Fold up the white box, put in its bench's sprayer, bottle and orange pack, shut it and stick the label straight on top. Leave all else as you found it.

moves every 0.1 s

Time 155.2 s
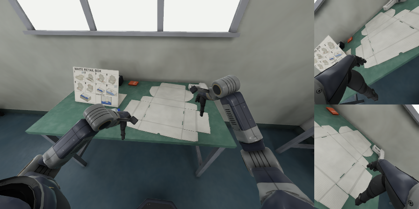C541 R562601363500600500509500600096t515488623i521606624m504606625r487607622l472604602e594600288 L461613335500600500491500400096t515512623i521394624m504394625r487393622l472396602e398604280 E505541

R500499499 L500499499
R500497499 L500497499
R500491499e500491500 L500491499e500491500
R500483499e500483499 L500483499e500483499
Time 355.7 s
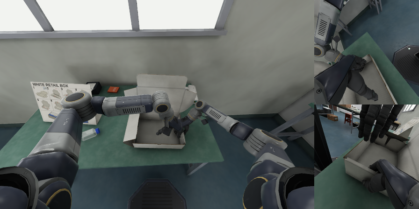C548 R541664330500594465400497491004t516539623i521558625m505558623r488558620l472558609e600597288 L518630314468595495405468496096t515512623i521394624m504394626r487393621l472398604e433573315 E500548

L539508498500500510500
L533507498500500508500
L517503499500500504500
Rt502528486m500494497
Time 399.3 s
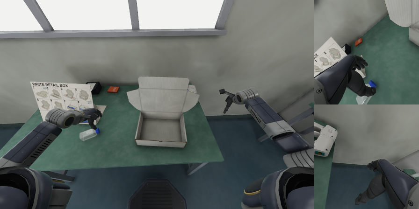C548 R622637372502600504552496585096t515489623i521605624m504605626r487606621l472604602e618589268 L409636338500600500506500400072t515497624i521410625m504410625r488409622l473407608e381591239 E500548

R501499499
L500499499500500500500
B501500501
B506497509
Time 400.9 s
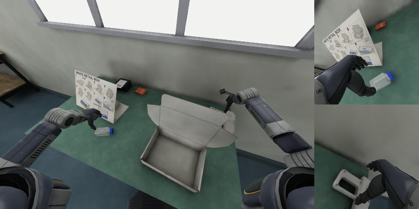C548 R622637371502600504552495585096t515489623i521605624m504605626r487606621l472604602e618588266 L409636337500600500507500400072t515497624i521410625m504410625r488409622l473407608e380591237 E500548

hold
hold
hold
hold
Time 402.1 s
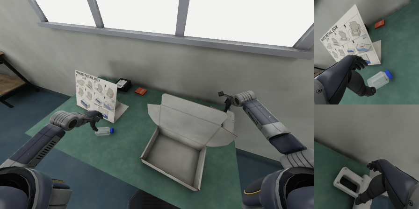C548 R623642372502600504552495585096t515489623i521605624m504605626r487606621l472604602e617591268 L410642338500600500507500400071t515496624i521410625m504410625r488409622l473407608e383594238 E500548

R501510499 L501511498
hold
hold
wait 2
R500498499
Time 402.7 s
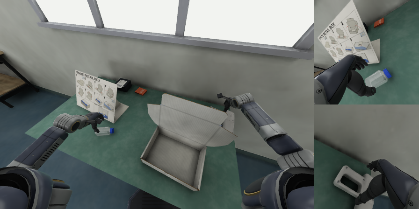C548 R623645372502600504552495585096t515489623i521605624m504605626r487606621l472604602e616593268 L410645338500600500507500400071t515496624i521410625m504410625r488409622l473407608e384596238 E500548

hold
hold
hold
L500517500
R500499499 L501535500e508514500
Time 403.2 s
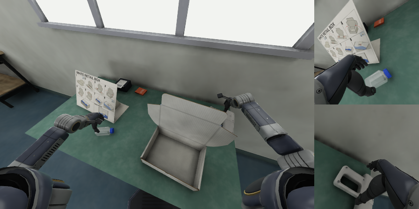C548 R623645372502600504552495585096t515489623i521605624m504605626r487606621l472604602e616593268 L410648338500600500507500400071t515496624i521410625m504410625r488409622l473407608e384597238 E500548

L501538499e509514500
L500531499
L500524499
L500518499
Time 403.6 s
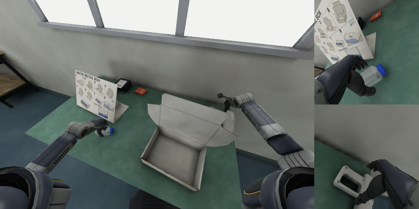C548 R623644372502600504552495585096t515489623i521605624m504605626r487606621l472604602e616593268 L410662338500600500507500400071t515496624i521410625m504410625r488409622l473407608e388603237 E500548

L499509499
hold
hold
Lt500494500i500505500m500504500r500504500l500503501
Lm500505500r500505500l500504501
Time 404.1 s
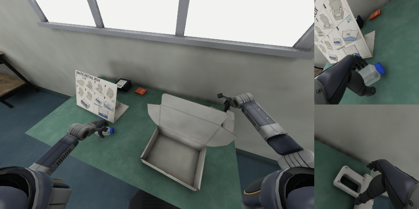C548 R623645372502600504552495585096t515489623i521605624m504605626r487606621l472604602e616593268 L410665338500600500507500400069t515495624i521411625m504411625r488410622l473408608e389604237 E500548

L500500499t500494500i500505500m500505500r500505500l500505501
Lt500495500i500505500m500505500r500505500l500506500
Lt500495500i500505500m500505500r500505500l500505500
Lt500496500i500505500m500505500r500505500l500505500
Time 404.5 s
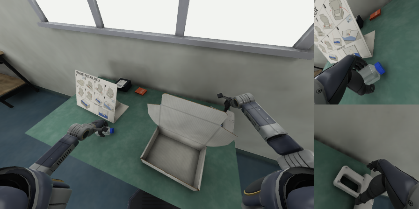C548 R623645372502600504552495585096t515489623i521605624m504605626r487606621l472604602e616593268 L410665338500600500507500400055t515488624i521418625m504418626r488417622l473416609e389604237 E500548

Lt500496500i500505500m500505500r500505500l500505500
Lt500496500i500505500m500505500r500505500l500505500
Lt500496500i500505500m500505500r500505500l500505500
Lt500501500i500505500m500505500r500505500l500505500
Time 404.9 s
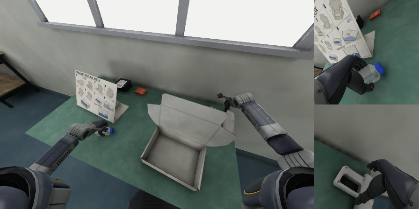C548 R623645372502600504552495585096t515489623i521605624m504605626r487606621l472604602e616593268 L410665338500600500507500400046t515484624i521423625m504423626r488423622l473422609e389604237 E500548

Lt500497500i500501500m500501500r500506500l500505500
Lt500488499i500504499m500501499
Lt501479497i500506499m500502499r500502500
Lt501478496i500508498m500505498r500503499
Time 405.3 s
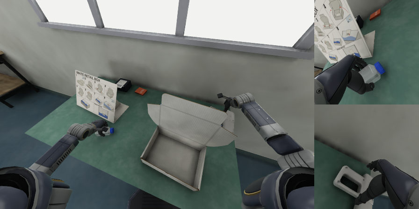C548 R623645372502600504552495585096t515489623i521605624m504605626r487606621l472604602e616593268 L410665338500600500507500400044t516483624i521425625m504425625r487426622l472426609e389604237 E500548

Li499511498m500507498l500501500
Lt500480496
hold
Lt499479496m501506499l500502500
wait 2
Rr500499500
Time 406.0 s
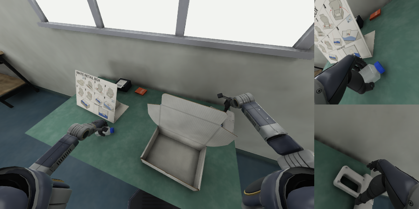C548 R623645372502600504552495585096t515489623i521605624m504605626r487606621l472604602e616593268 L410665338500600500507500400043t516483624i520425625m504425625r487426622l472427609e389604237 E500548

Ri501500500m501500500r500481500l501492504
Rt500499500i502501500m502501500r501449487l504463506
Ri502501500r503439457l507439486 Lt498479496l501502500
Rr503460448l506448460
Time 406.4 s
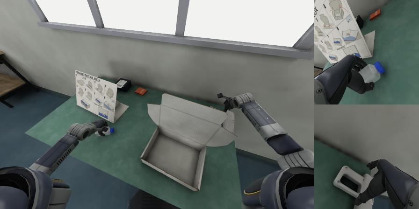C548 R623645372502600504552495585096t515488623i523606624m506606626r489544593l477551600e616593268 L410665338500600500507500400043t516483625i520425625m504425625r487426622l472428609e389604237 E500548

Rr501487462l503475454
Rr500499485l500496473
Rr500500495l500500492
R500502499t500501500i500499500m500499499l501500498
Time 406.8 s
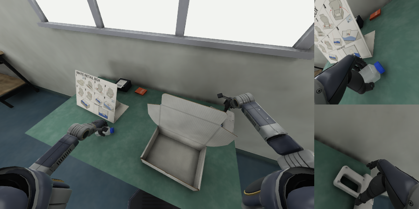C548 R623645372502600504552495585096t515488623i523606624m506606626r490540567l478538562e616593268 L410665338500600500507500400043t516483625i520425625m504425625r487426622l473428609e389604237 E500548

R500517499l501500498 Lt497479496i501511499l501501500
R499532500500499500500e493511502
R499535500e492511503
R500530499l500501499e492510502
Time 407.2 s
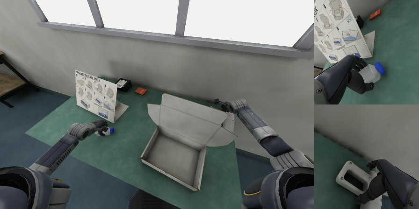C548 R623658372502600504551495586096t515489623i523605624m506605625r490540566l479538561e614596268 L410665338500600500507500400043t515483625i522426626m504426625r487426622l473427609e389604237 E500548

R499523499e493508502 Lt498478495i499510498l500501500
R500516499e495506502
R500508499e498503501
hold
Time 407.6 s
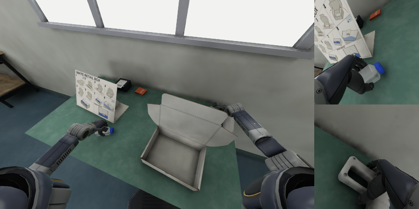C548 R623664372502600504551495586096t515489623i523605624m506605625r490540566l479539560e612599269 L410664338500600500507500400043t515483624i521425625m504425625r487426622l473427609e389604237 E500548

hold
Rt500509501i500493501m500494500
Rt500510501i500491501
Rm500493501
Rt500507500i501494500m501493501
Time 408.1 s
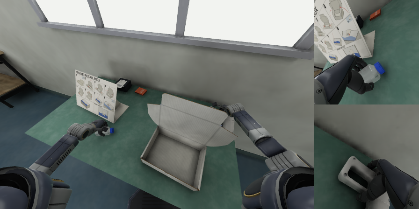C548 R623664372502600504551495586085t515498624i523596625m506599625r490540566l479539560e612599269 L410664338500600500507500400043t515483624i521425625m504425625r487426622l473427609e389604237 E500548

Rt500507500i501494500
Rt500507500i500494500m500495500
Rt500502500i499500500m500495500
Rt500510501i499495501m500497500l500500499
Rt501524500i499488501m500491500r500500497l500500497
Rt502538495i499481500m500484498l501500497
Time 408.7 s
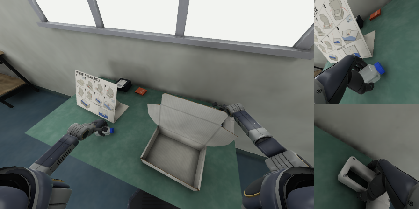C548 R623664372502600504551495586076t515503624i523593625m506593625r490540565l478539559e612599269 L410664338500600500507500400043t515483624i521425625m504425625r487426622l473427609e389604237 E500548

Rt502540494i499479500m500482498r500500497
Rr500500497l501501497
Rm499482498
Rr500500497l500500498
Rr500500497l500500498
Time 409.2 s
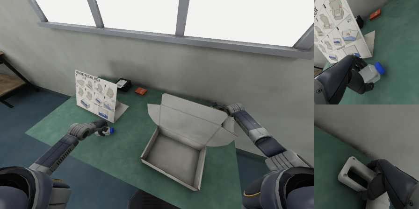C548 R623663372502600504551495586074t515504625i524593625m506593625r490540561l479540555e612599269 L410664338500600500507500400043t515483624i521425625m504425625r487426622l473427609e389604237 E500548

R500498499 L500498499
R500493499r500501497l500501498 L500493499
R500485499 L500485499
R500475499 L500475499
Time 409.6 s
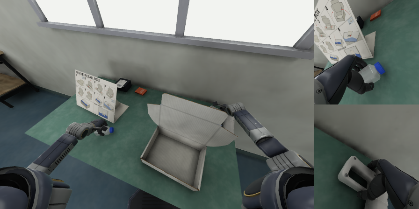C548 R623661372502600504551495586074t515504625i524593625m506593625r490541557l478541552e612598268 L410661338500600500507500400043t515483624i521425625m504425625r487426622l473427609e388603237 E500548

R500467499r500501499l500501499 L499466499
R500462499e509484500 L500462499t499478495i500510498m500505499r501503500l499501500e488482505
R500463499e509483501 L500465499e489481506
R500477499r499501499e505489501 L500479499
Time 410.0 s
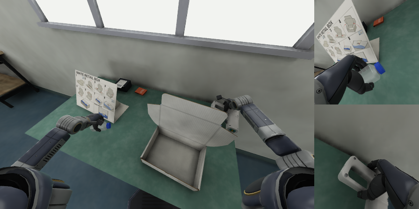C548 R623646372502600505551495586074t515504625i524593625m506593625r490542556l478542551e616593268 L410646338500600500508500400043t515483624i521425625m504425625r488426622l472426609e384596238 E500548

R499492499 L500493499
hold
hold
hold
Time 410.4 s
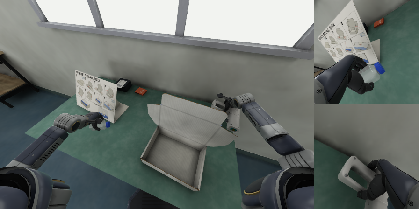C548 R623645372502600505551495586074t515504625i524593625m506593625r490542556l478542551e616592268 L410645338500600500507500400043t515483624i521425625m504425625r488426622l472426609e383595238 E500548

L499499499
B498501496
B491505485
B482510470
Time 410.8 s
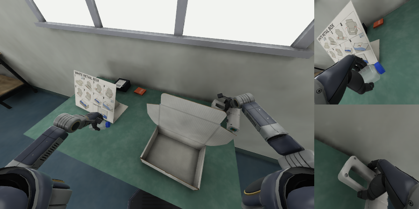C548 R622645371502600504551495586074t515504625i524593625m506593625r490542556l478542551e616592266 L410645337500600500507500400043t515483624i521425625m504425625r488426622l472426609e383595237 E500548

R499496496500500499500 B474515456
R499495495 B468519445
Lr500504499l501502500 B463522437
Rt501538494r500501500 B460524432
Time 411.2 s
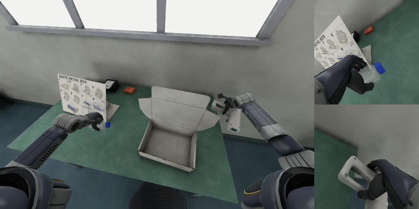C548 R623645371503600505551495586074t515504625i524593625m506593625r490542556l478542551e616592267 L410644338500600500507500400043t515483624i521425625m504425625r488426622l472426609e383595237 E500548

B460524432
B463523435
B467520442
B473517453
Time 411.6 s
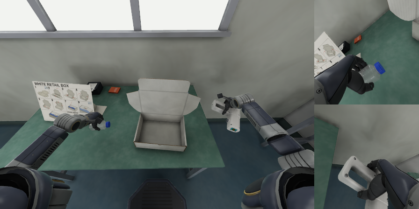C548 R623644372503600505551495586074t515504625i524593625m506593625r490543556l478542551e616592269 L410644339500600500507500400043t515483624i521425625m504425625r488426622l473427609e383595239 E500548

B481512467
B490506481
hold
hold
